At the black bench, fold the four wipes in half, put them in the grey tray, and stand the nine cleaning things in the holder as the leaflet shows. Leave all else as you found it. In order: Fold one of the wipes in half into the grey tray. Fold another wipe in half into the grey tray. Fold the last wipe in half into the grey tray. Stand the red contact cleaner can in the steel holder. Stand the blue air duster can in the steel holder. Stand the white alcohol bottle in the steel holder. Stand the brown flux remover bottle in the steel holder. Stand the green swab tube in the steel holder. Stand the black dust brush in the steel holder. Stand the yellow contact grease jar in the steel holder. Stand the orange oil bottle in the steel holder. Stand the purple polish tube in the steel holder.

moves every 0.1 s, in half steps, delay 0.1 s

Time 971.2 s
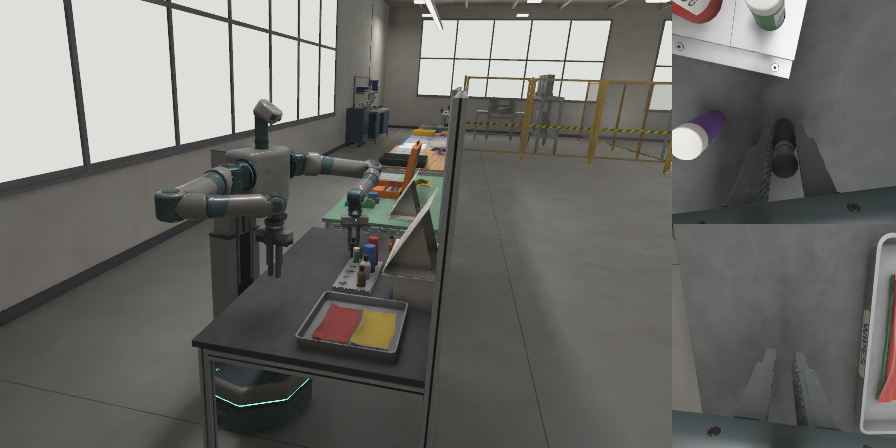C518 R450676647499600500591500459020e367607629 L528703797500600500400500490024e551619877

L499418488500504500500
L499404473500508500500e516444470
L499402453500512500500
L499406436500516500500
L497420420500518500500
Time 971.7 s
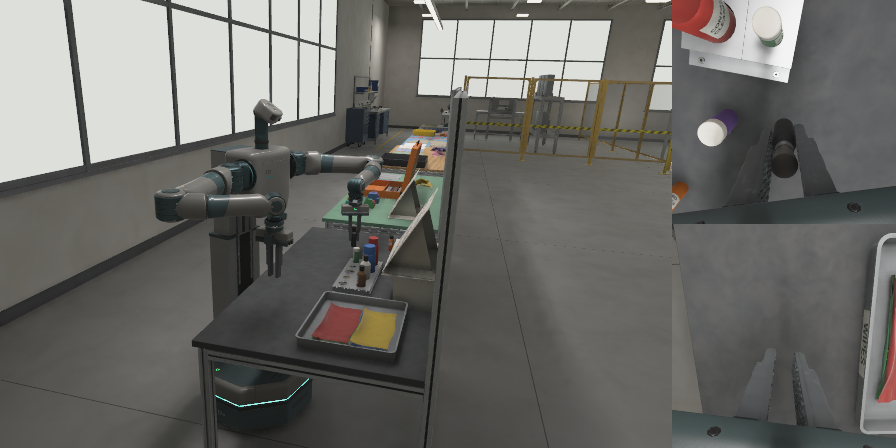C518 R450676647499600500591500459020e367607629 L528688794500600500400500494024e553610874

L497434406500520500500
L495448396500520500500
L493460391500520500500
L492474388498520499500e515480375
L491488386498522499500
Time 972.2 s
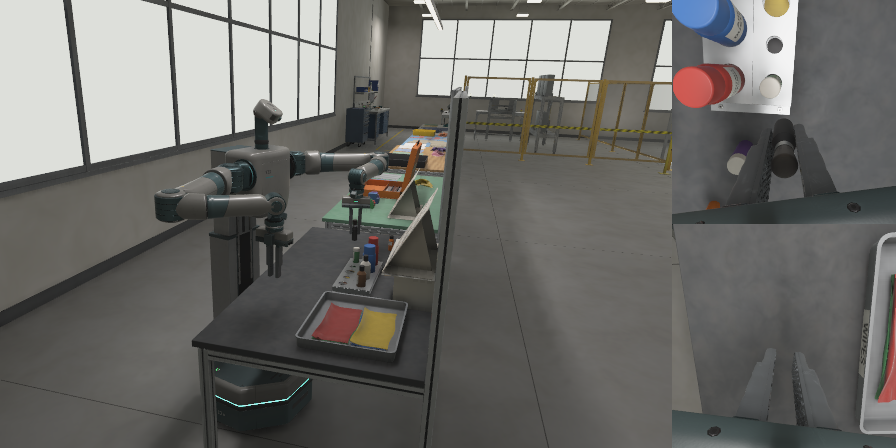C518 R450676647499600500591500459020e367607629 L527675775500600500400500507024e558603854

L490508388498522499500
L491530395498522499500
L493558413498518499500
L496578437498514499500
L499588464498510499500
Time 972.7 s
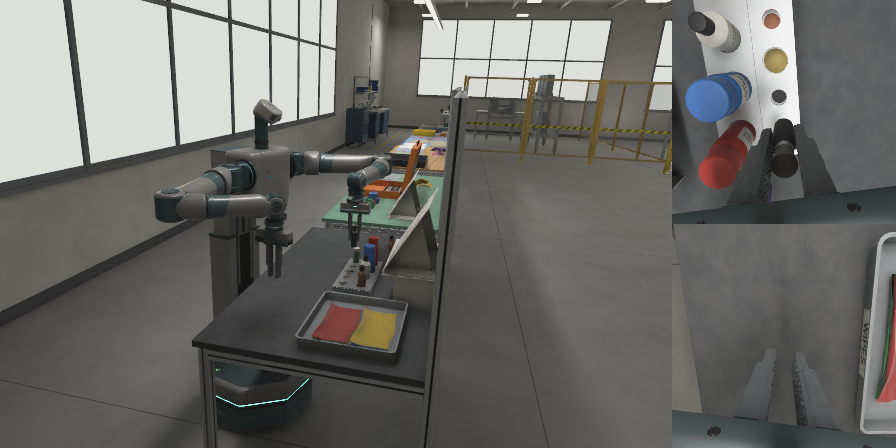C518 R449676647499600500591500459020e367607629 L526678754500600500402500521024e560604831

L499584484
L500570496
L499552502
L499532502
hold
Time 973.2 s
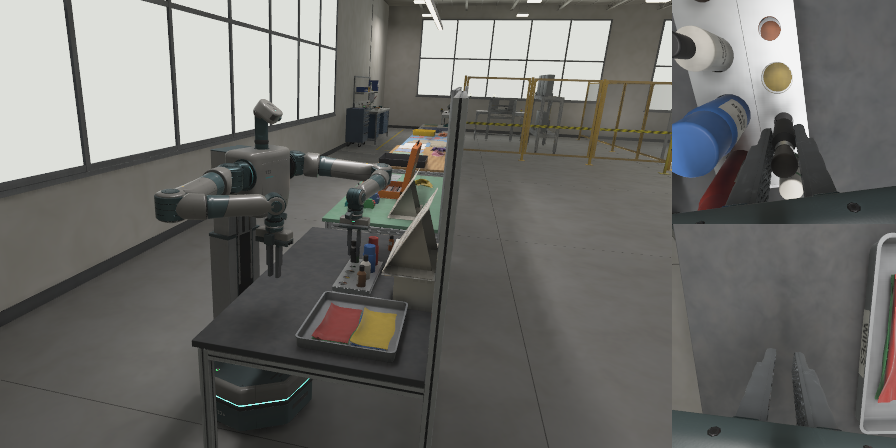C518 R450676647500600500591500459020e367607629 L526693749500600500403500525024e559614826

hold
hold
hold
L501504503
L501508503
L499510502
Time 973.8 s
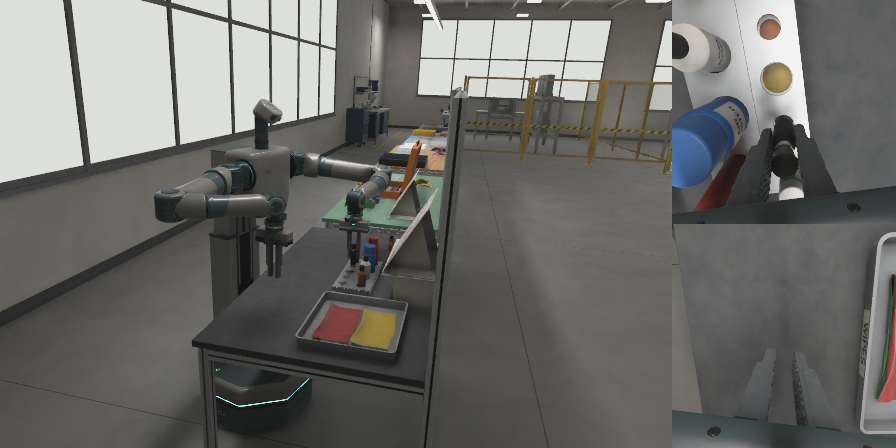C518 R449676647500600500591500458020e367607629 L526695749500600500403500525024e559616826

L499510502
L498508504
L498508504
L498508504
L499508502e500498496
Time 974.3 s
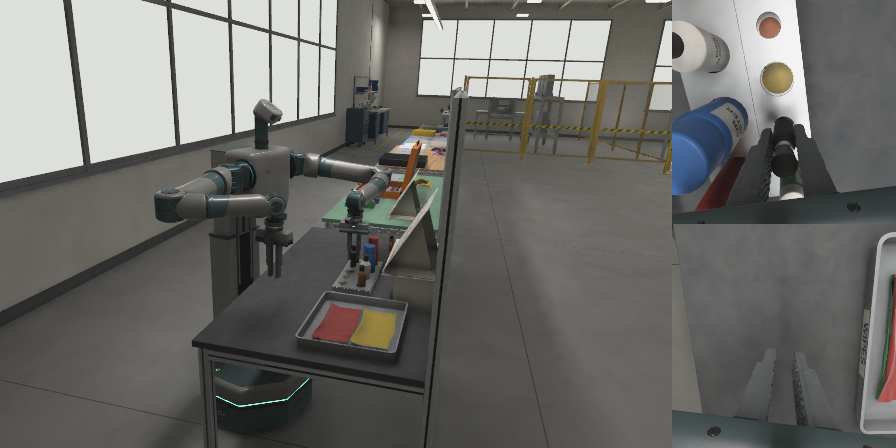C518 R450676647500600500591500459020e367607629 L526698749500600500403500525024e558617826

L499508502e500498496
L499506502e499502497
Le500502500
hold
hold
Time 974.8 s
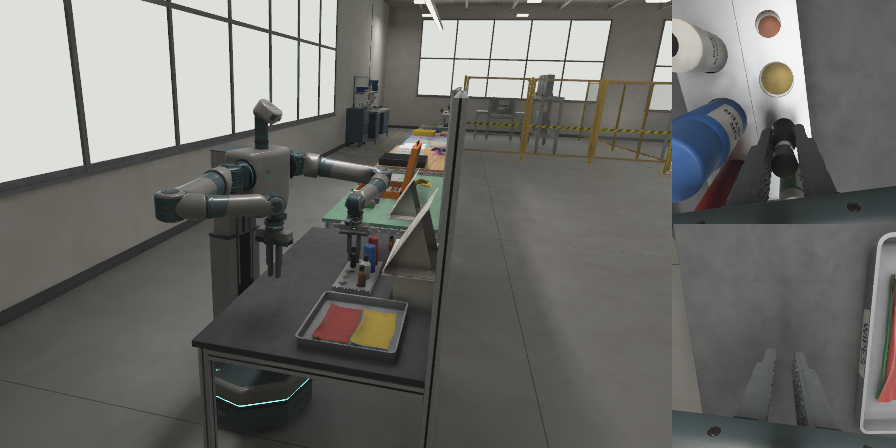C518 R450676647500600500591500459020e367607629 L526699749500600500403500525024e558618826

hold
L499506502
L499510502
L499516502
L499516502
L498514504
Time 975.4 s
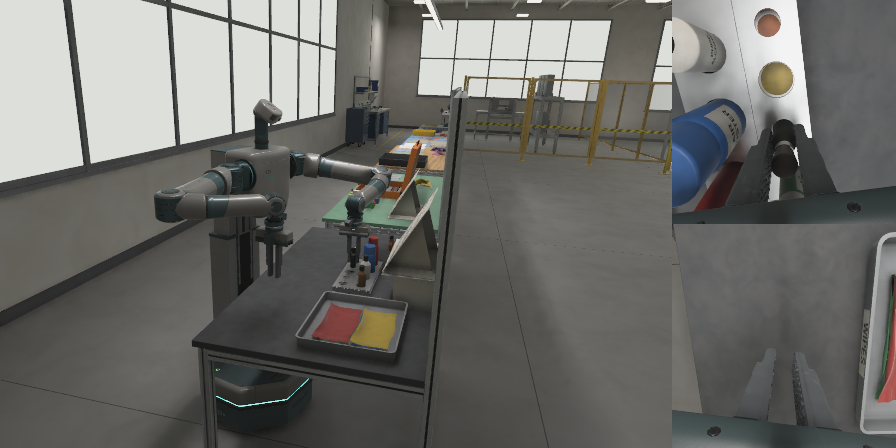C518 R450676647500600500591500459020e367607629 L526701749500600500403500525024e558618826

L498510504
L499506502
L501504503
hold
hold
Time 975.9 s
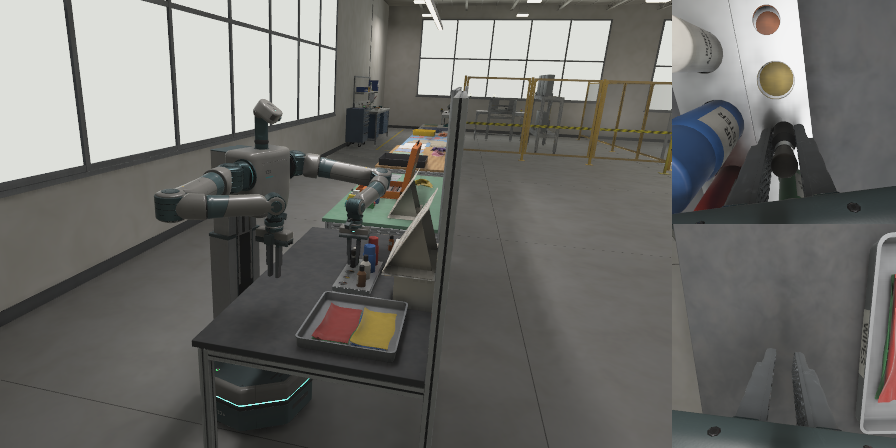C518 R450676647500600500591500459020e367607629 L526703749500600500403500525024e558620826

hold
L499500502
L499500502500500500512
hold
hold
hold
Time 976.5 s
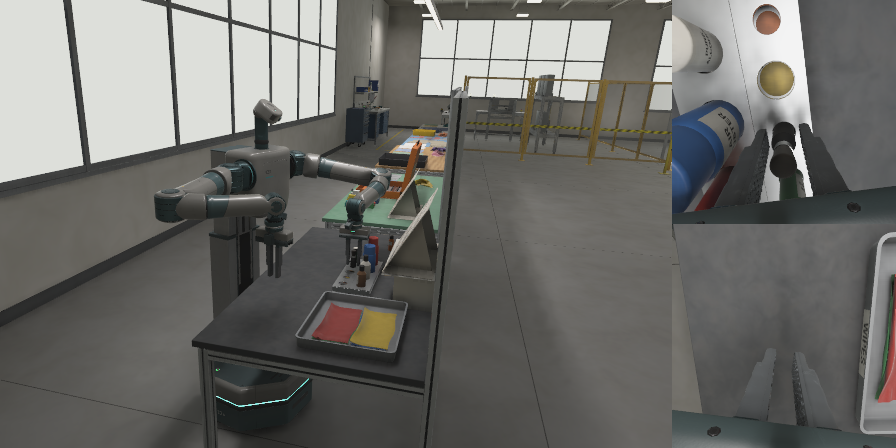C518 R450676647499600500591500459020e367607629 L526703749500600500403500525036e558620826

L498496504
L498486504
L498470504
L499448502
L499430502
L499418502
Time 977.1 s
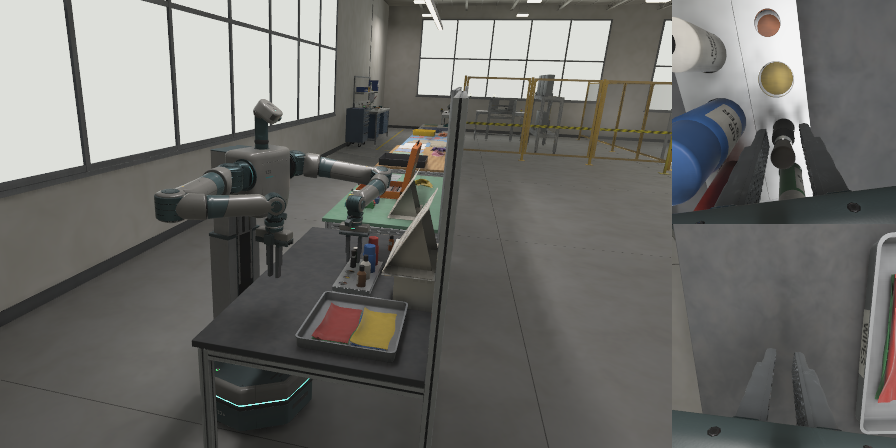C518 R450676647499600500591500459020e367607629 L526699749500600500403500525036e558618826

L498416504
L500424504
L498440504
L498462504
hold
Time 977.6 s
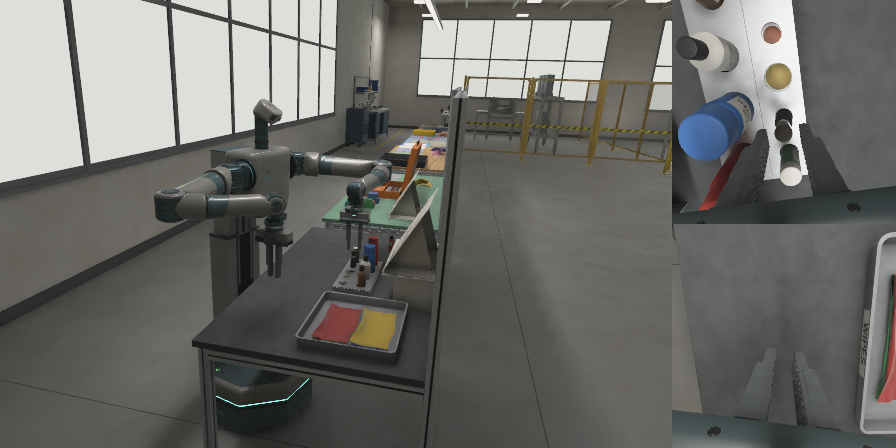C518 R449676647500600500591500459020e367607629 L526684749500600500403500525036e559609827

L499492502
hold
hold
L499484502500500500510
L498466504500502500526
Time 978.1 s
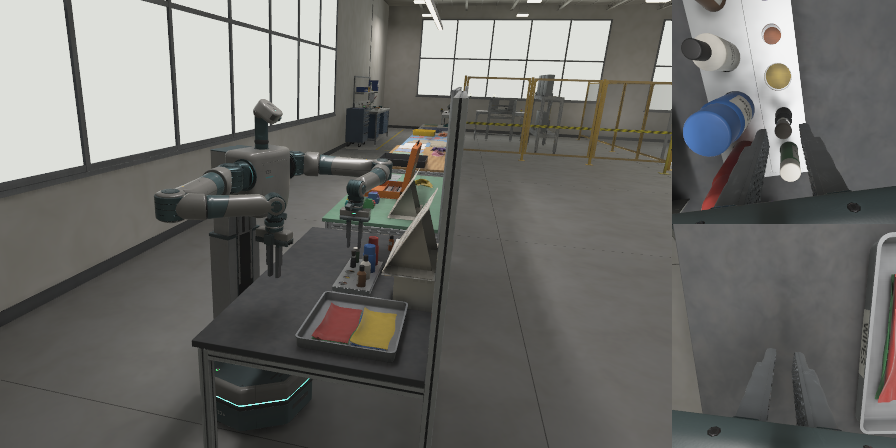C518 R450676647499600500591500459020e367607629 L526683749500600500403500525038e559608827

L500442509
L502428521500506500500e501450518
L513424548501514498500
L526430578503524499500
L539444603504530500500
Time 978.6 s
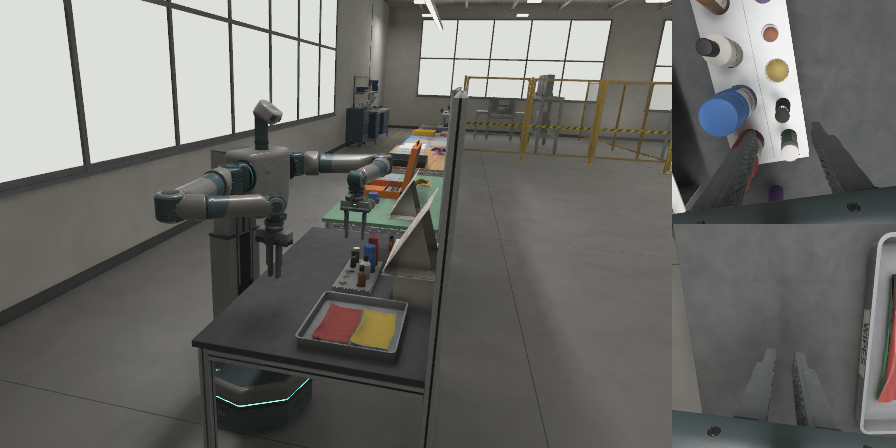C518 R449676647500600500591500459020e367608629 L527672752501600500405501530062e559601829

L550460617507534499500
L559478621507536499500
L566492620506536496500e486498623
L575502615506536496500e481502623
L584508611506538496500
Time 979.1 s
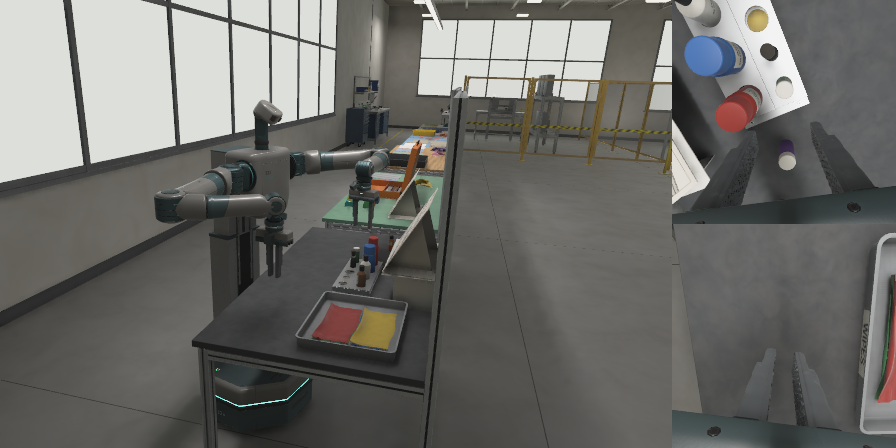C518 R450676647500600500591500459020e367608629 L538666774502600503414501551062e558598852

L590514607506538496500
L595516600506538496500
L597518595503536497500
L601520592503536497500
L604520589504536495500
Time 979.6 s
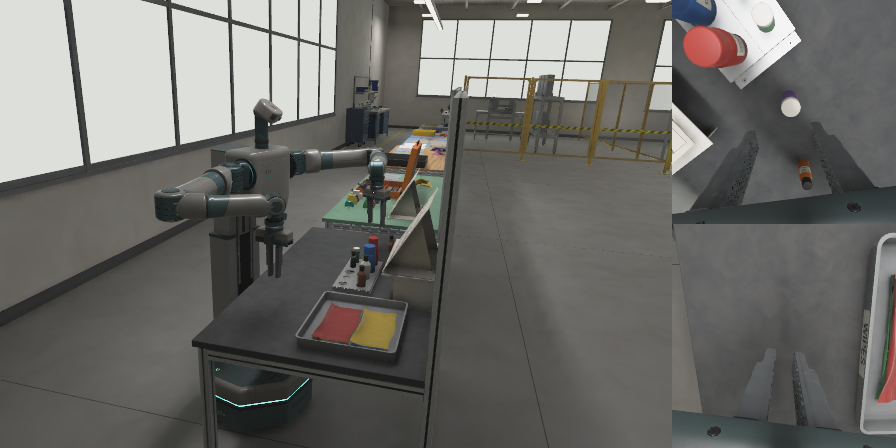C518 R450676647500600500591500459020e367607629 L556669794505600505430500571062e553600874

L606520586502538495500e470510566
L610520581502538495500e474504552
L612520577502536495500
L614522572502536495500
L616524568503536493500
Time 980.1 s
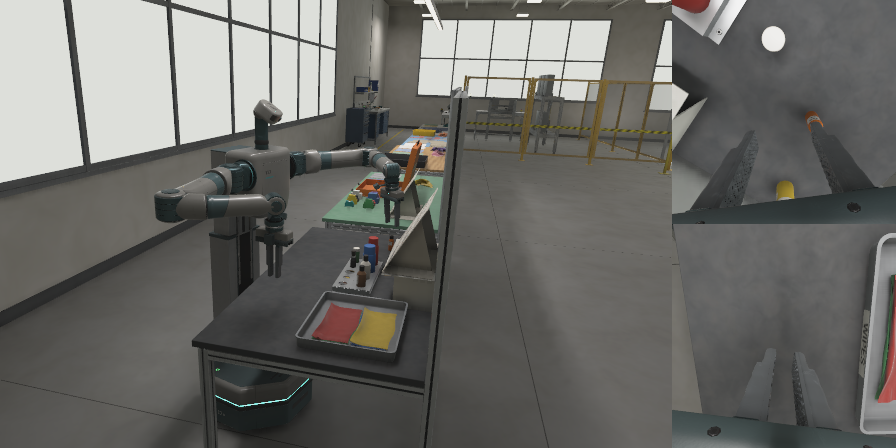C518 R450676647500600500591500459020e367608629 L577673810508600505450500586062e547602887

L618528565502534495500
L618530560502534495500
L619532557501532494500
L620536555501530494500
L617542551500528496500
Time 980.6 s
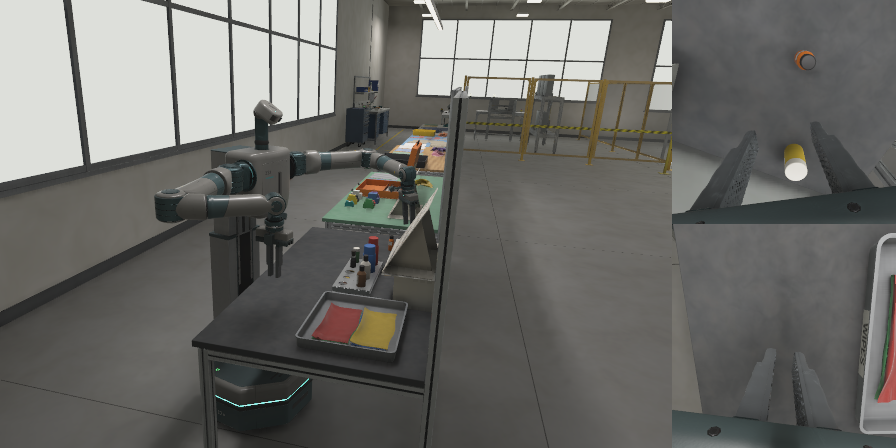C518 R450676647500600500591500459020e367608629 L601679822512599503471500596062e546605890

L613548547502528496500e518518466
L602552538501524498500e522516457
L585550530501520498500
L567544522499514497500
L549534513
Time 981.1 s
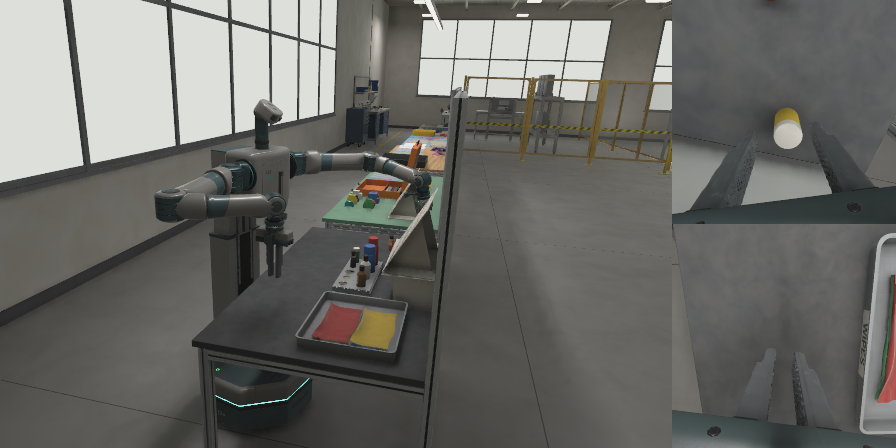C518 R450676647499600500591500459020e367608629 L621689830512599502487500599062e549608885

L530520507
L514508504501502498500
L504502502
hold
hold
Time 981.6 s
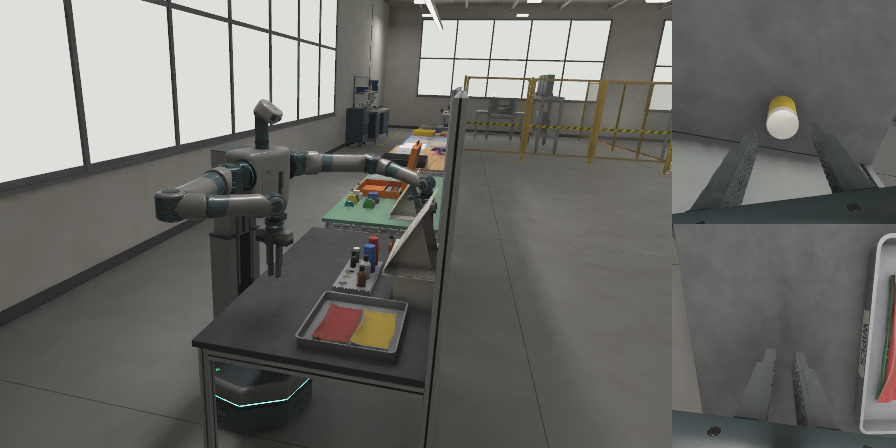C518 R450676647499600500591500459020e367608629 L627692831513599501490500600062e550610881

hold
hold
L496498498
hold
hold
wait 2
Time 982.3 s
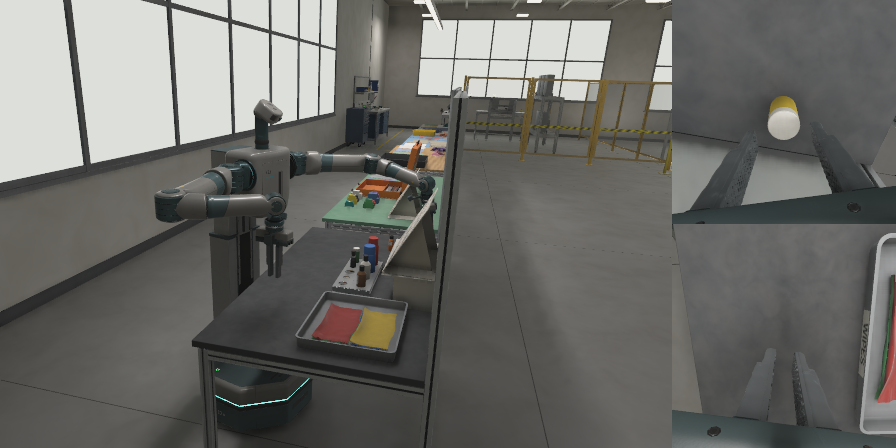C518 R450676647499600500591500459020e367608629 L626692831513599501490500600062e550610881

L497504501
L497512501501500498500
L497526501
L497536501
L497542501
L499544502
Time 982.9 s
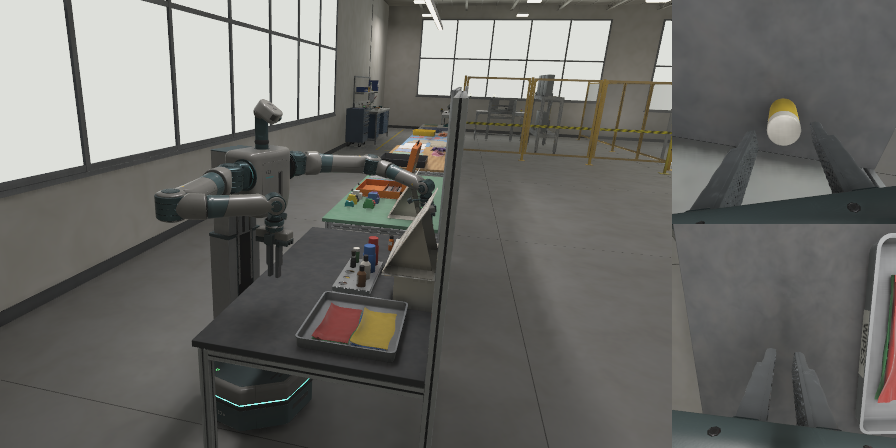C518 R450676647499600500591500459020e367608629 L626696831514599502490500600062e550611881

L497538501
L497530501
L497518501
hold
hold
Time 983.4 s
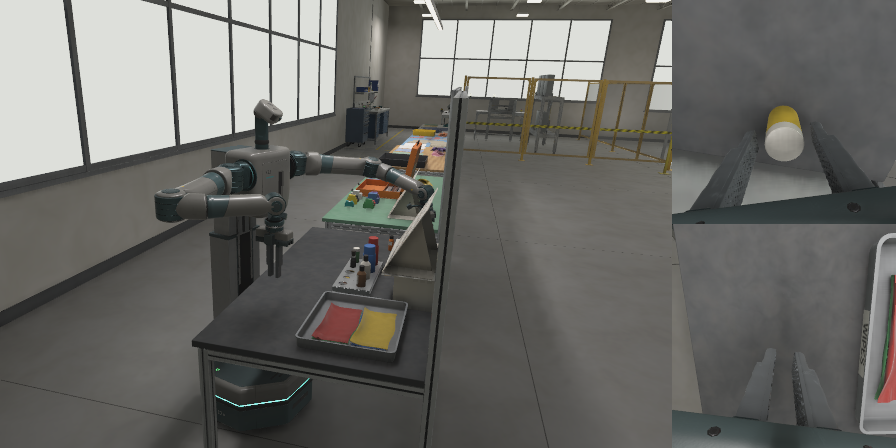C518 R450676647499600500591500459020e367608629 L626703831514599502490500600062e550615880

L500498500498500499494
hold
L499498502500500500494
L497498501
L497498501500500500494
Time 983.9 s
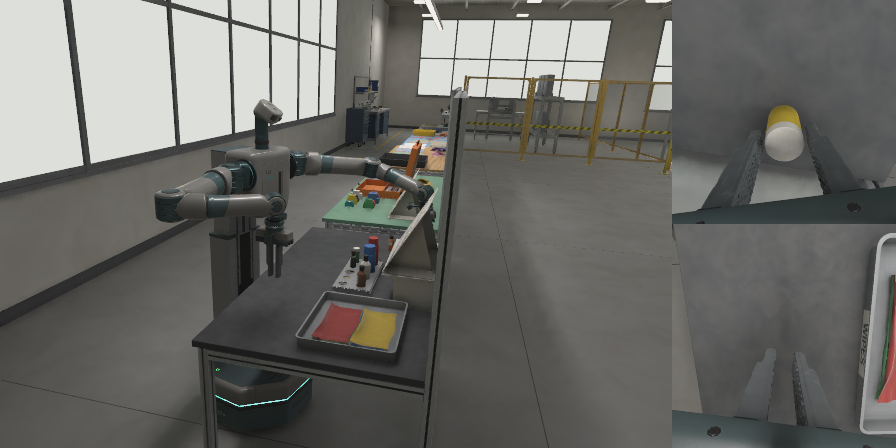C518 R450676647499600500591500459020e367608629 L626704831514599501490500600050e550615880

hold
L497498501500500500494
hold
L497498501500500500494
hold
L497498501500500500494
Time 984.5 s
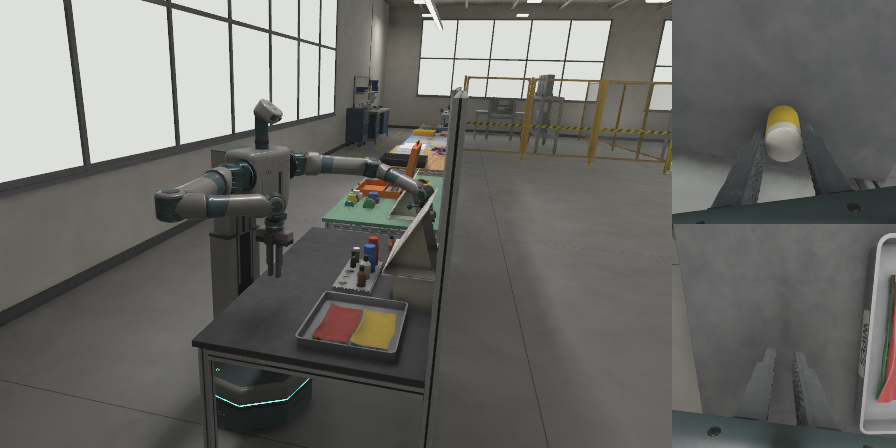C518 R450676647499600500591500459020e367608629 L626704831514599501490500600040e550615880

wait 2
L497486501
L497470501
L498448499
L494432499500498500500
L470422497500482500500
L443418494500464500500
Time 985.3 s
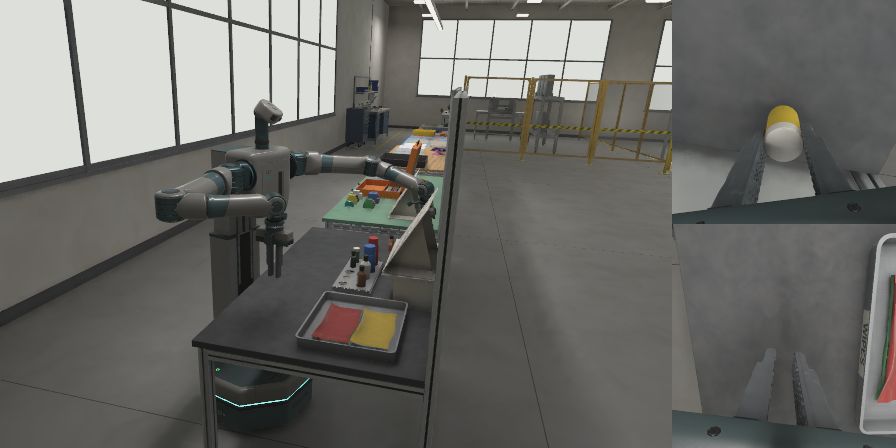C518 R450676647499600500591500459020e367608629 L626698831514599501490500599040e550613881

L418422487500448500500
L402430479499438502500
L394440472499432502500
L392448462499428502500
L391456455499428502500e503480497
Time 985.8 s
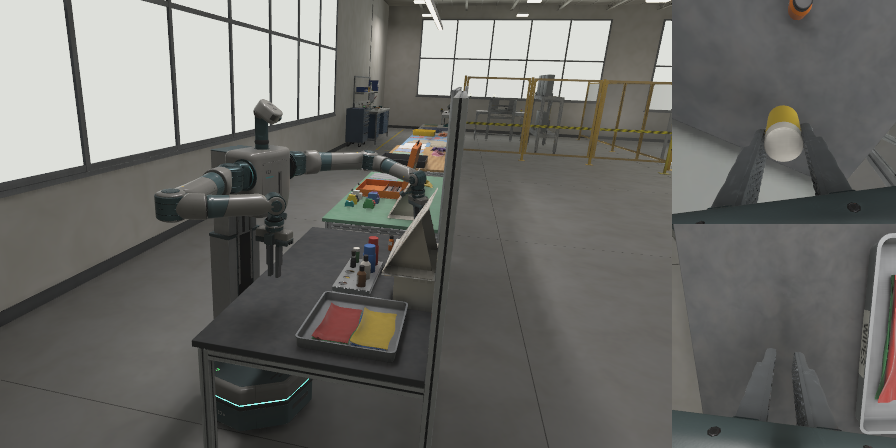C518 R450676647499600500591500458020e367608629 L612683828514599506459501591040e547607888

L392460448499428502500e507480485
L392464442499428502500
L394466438501426503500
L395468437501426503500
L396470435501426503500
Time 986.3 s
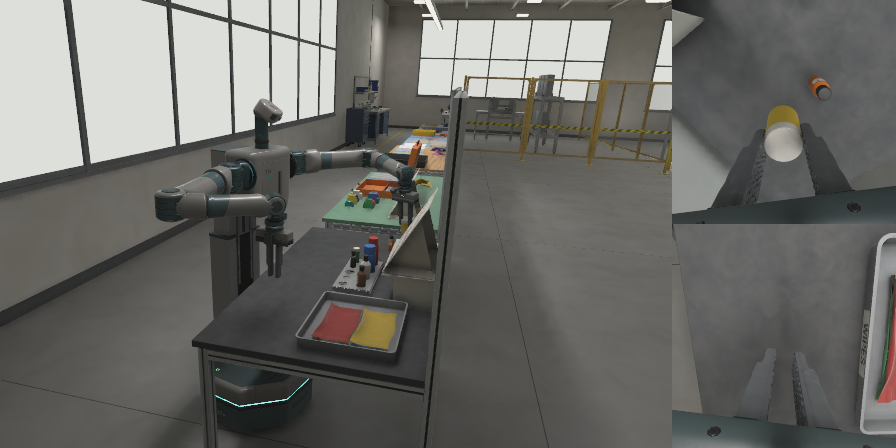C518 R450676647499600500591500459020e367607629 L592676818510599511421501561040e547603887

L396470433499426502500
L399470432499426502500e522488453
L401472433499426502500e522486446
L401472433499426502500e522482442
L402472431500424500500
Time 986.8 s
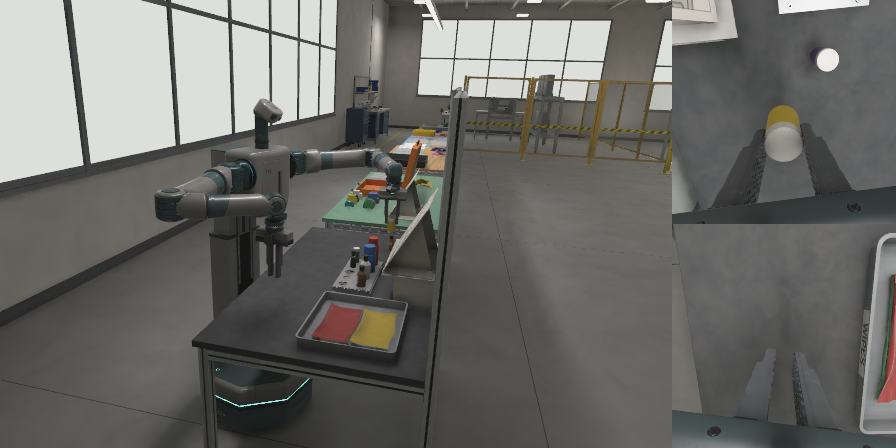C518 R450676647499600500591500459020e367607629 L572670805503599514401500515040e551601879

L403472429500424500500
L403472429500424500500
L405474428499426502500
L411476426499426502500
L416480424499426502500
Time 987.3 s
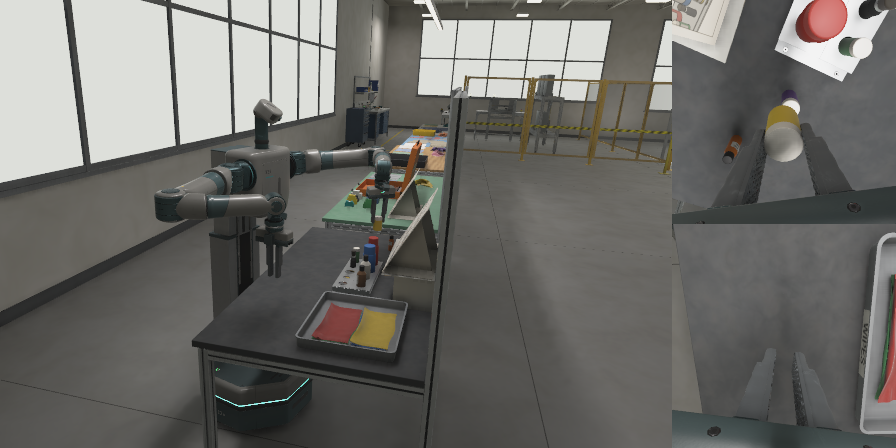C518 R450676647499600500591500459020e367607629 L553665791496599513406501465040e555598867

L421484422499424502500e515482430
L426488422499424502500e513486429
L433492421500426500500e511486424
L438496419500426500500
L443500417500426500500
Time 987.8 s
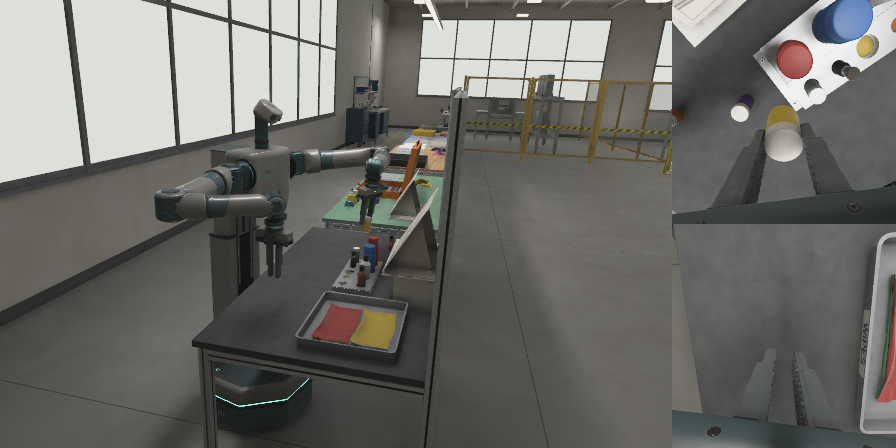C518 R450676647499600500591500459020e367607629 L538662775489599509435500424040e558595853

L447502414498426499500
L451508414498426499500
L453512415498426499500
L454516413497424501500
L456518414497424501500
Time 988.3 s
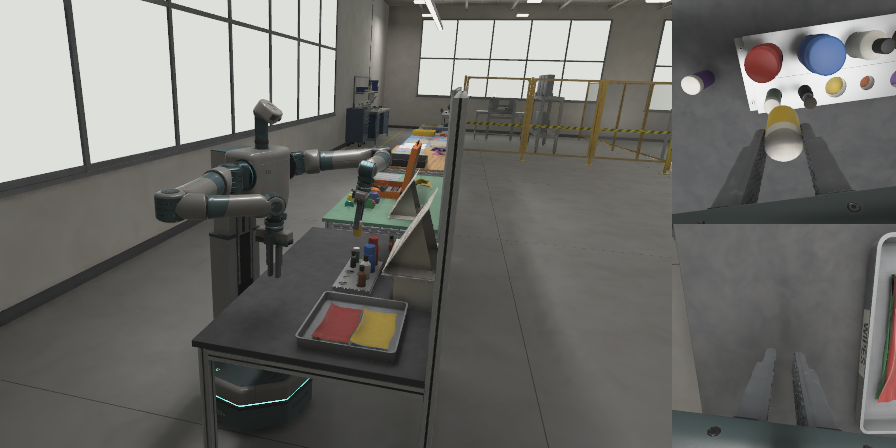C518 R450676647499600500591500459020e367607629 L528663758487599503480501402040e559594838

L459524416499424502500
L464532415500426500500e495506425
L471548419500428500500
L479564426498434499500
L491584443498446499500
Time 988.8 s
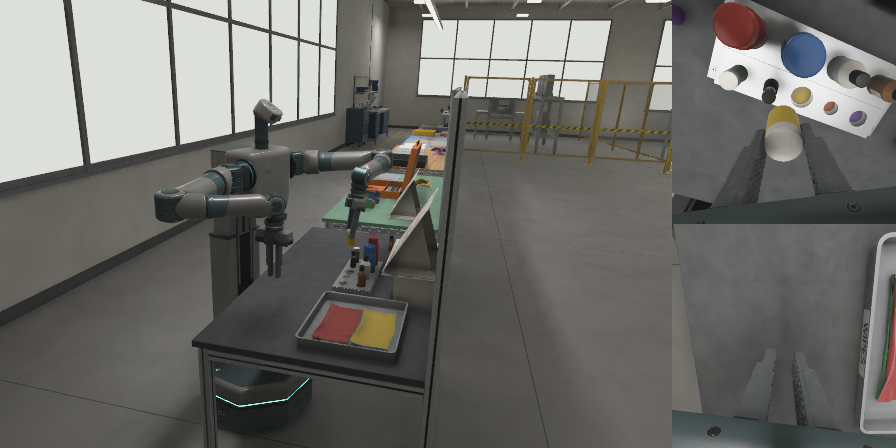C518 R450676647499600500591500459020e367607629 L520669741487599497531501405040e558596823

L500598461498460499500
L505598480
L505590494
L504572502498496499500
L503556503
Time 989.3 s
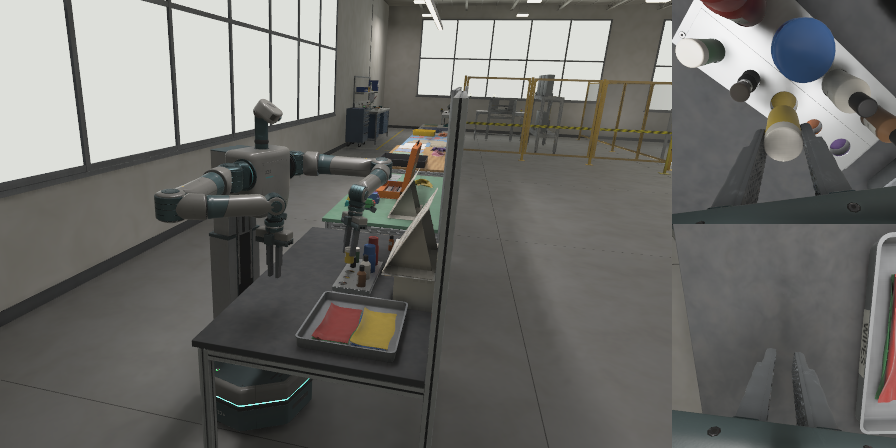C518 R450676647499600500591500459020e367607629 L520687732488599493554501416040e558606816

L501532503
L501516503
hold
hold
hold
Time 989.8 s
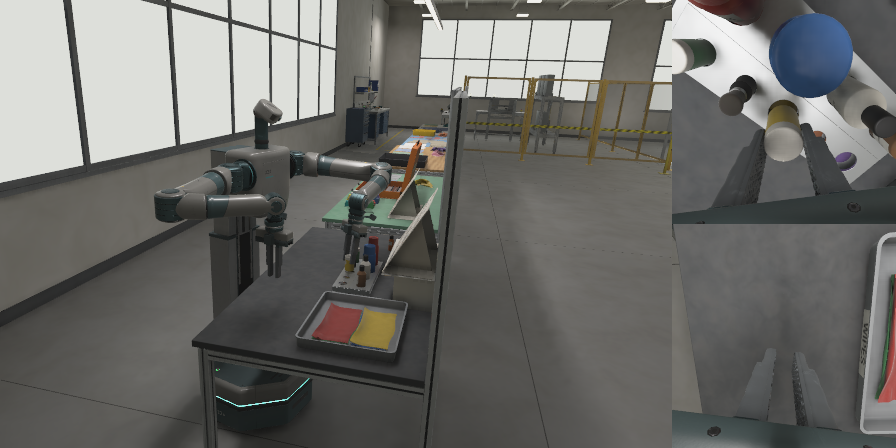C518 R450676647500600500591500459020e367607629 L520694732488599492555500416040e557611816

hold
hold
L500498504
L499498506
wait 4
L502502501
L504504500
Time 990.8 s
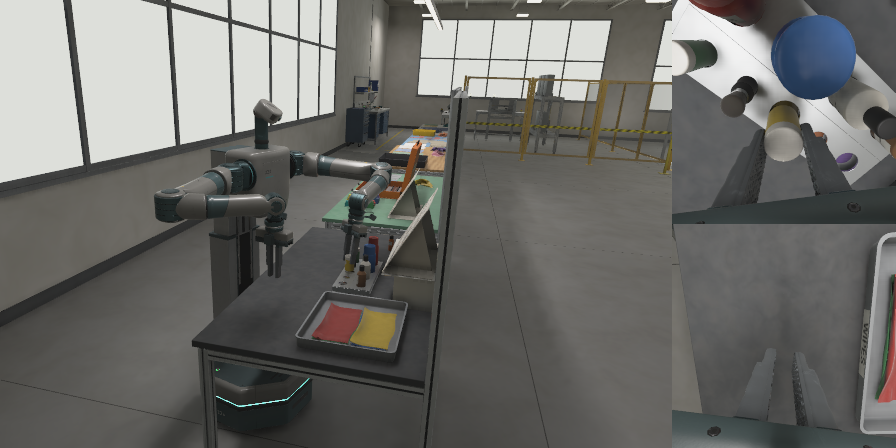C518 R450676647500600500591500459020e367607629 L520694733488599492555500416040e557611816

L504508500
L502508501
L499508502
L498506504
L498506504
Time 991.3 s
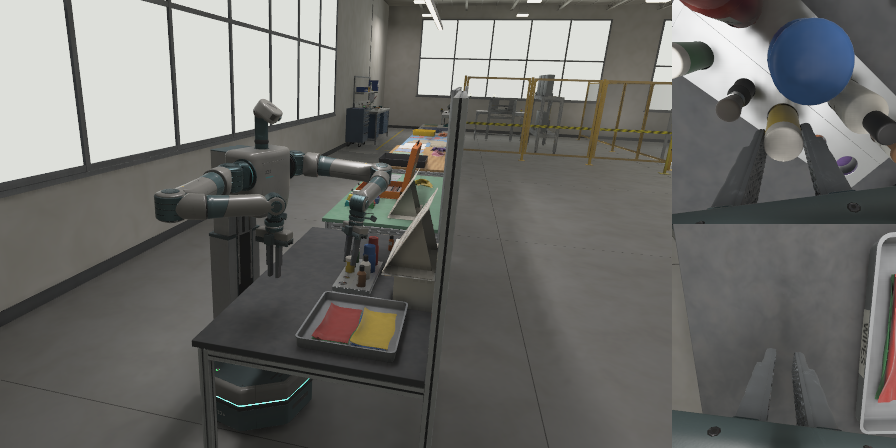C518 R450676647499600500591500459020e367607629 L521696732488599492555500416040e557612816

L498506504
L499508502
L499508502
hold
hold
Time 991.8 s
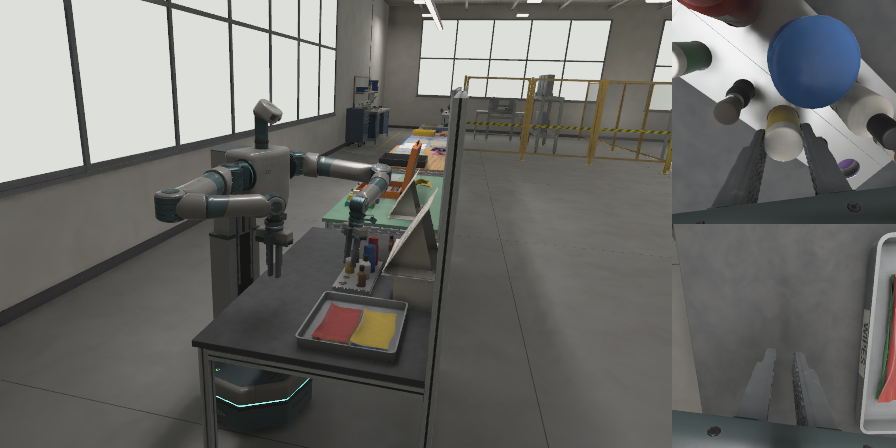C518 R450676647500600500591500459020e367607629 L521698733488599492555500416040e557613816

hold
hold
L499504502
L499510502
L499514502
L500514504
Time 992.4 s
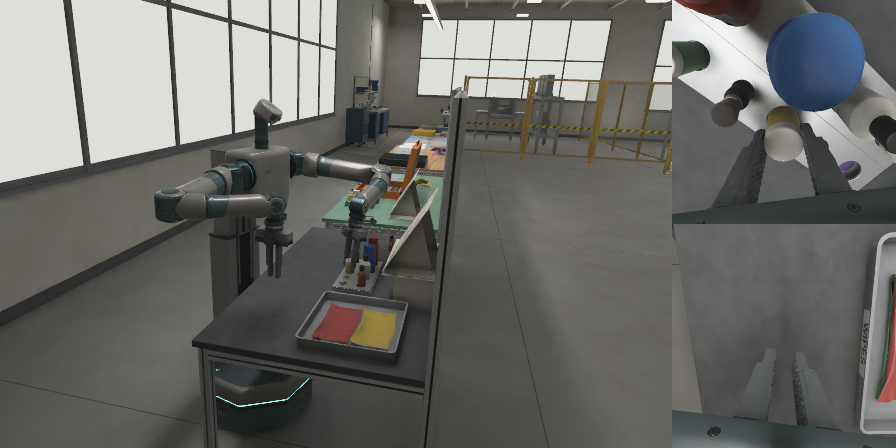C518 R449676647500600500591500459020e367607629 L521699732488599493555500416040e557614816

L500512504
L500510504
L499508502e499498493
Le499496493
L499502502
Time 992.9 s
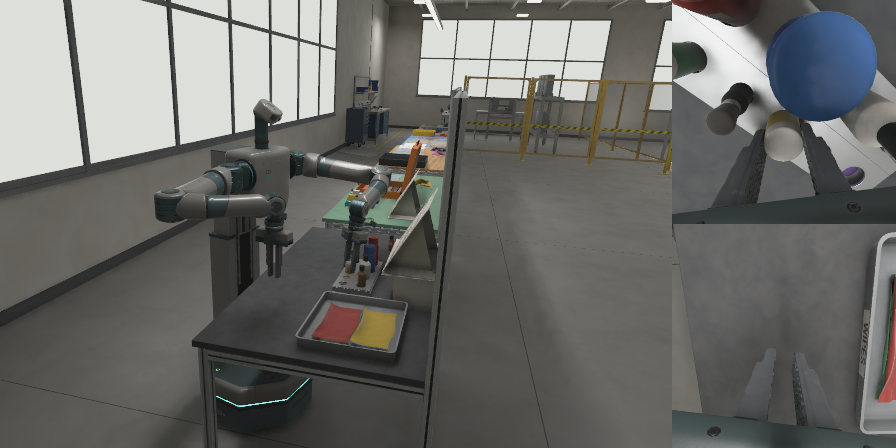C518 R450676647499600500591500459020e367607629 L521702733488599492555500416040e557616816

hold
hold
hold
L499500502500500500512
hold
L499500502
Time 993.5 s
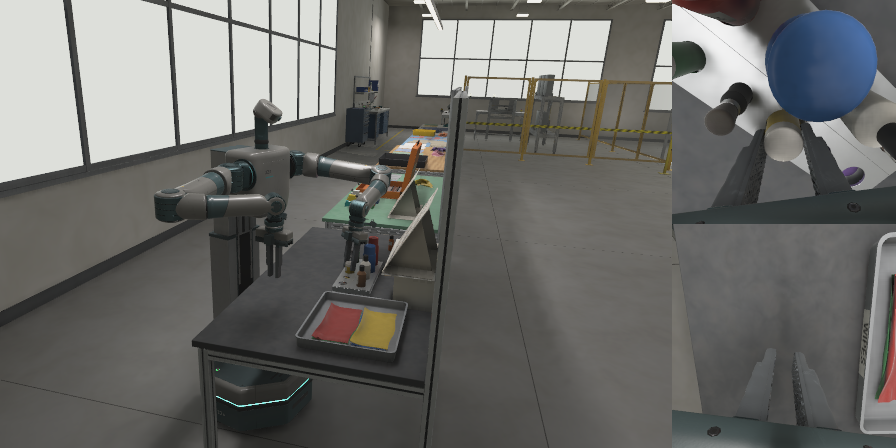C518 R449676647500600500591500459020e367607629 L521702733488599492555500416051e557615815

hold
L498492504
L498482504
L499466502
L499452502
L499444502
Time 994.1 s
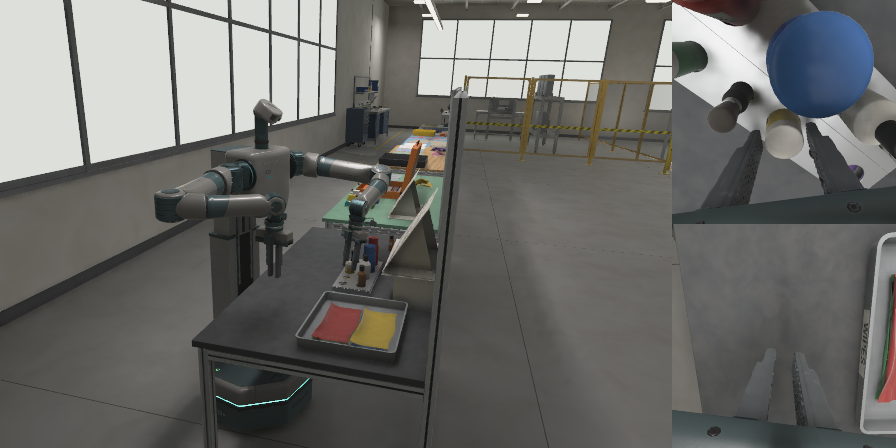C518 R450676647499600500591500459020e367607629 L521700733488599492555500416052e557614816

L499448502
L498462504
L498478504
hold
hold
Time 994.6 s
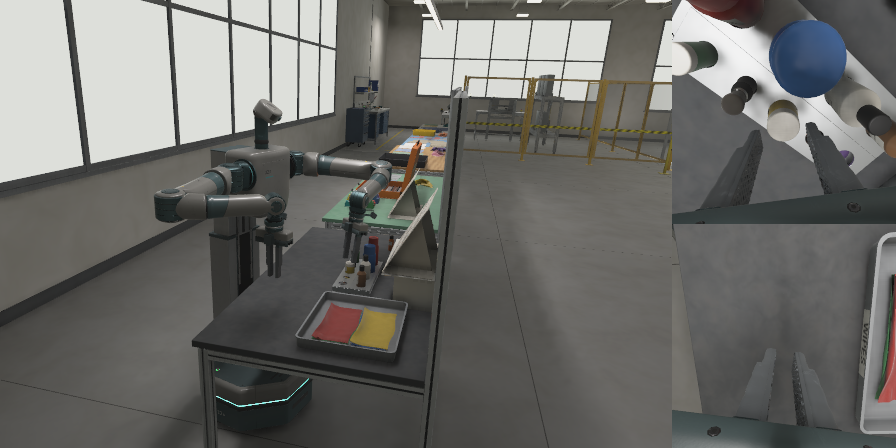C518 R449676647500600500591500459020e367607629 L521692733488599492555500416052e558609816

hold
L499482502
L499466502498500499497
L497444503498502499500
L496428509500504500500
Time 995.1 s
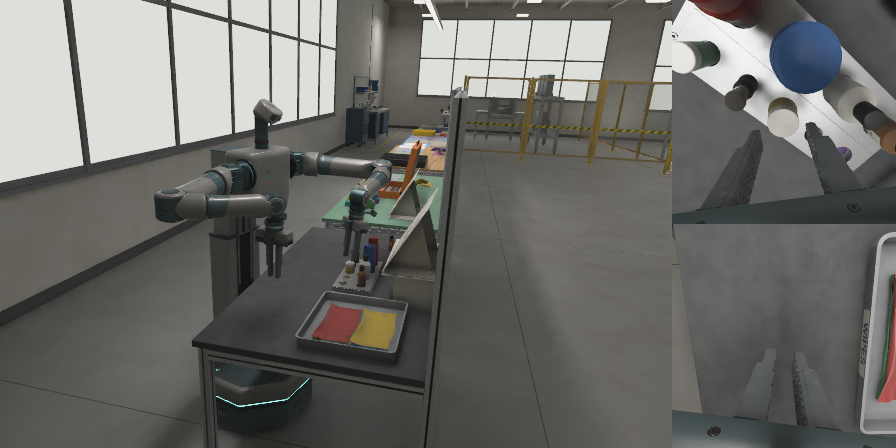C518 R450676647499600500591500459020e367607629 L521689732488599492555500416049e558608816

L499410522501512498500
L505402537501520498500
L516410567501530498500
L524428592501538498500
L533450612503544497500e507468600
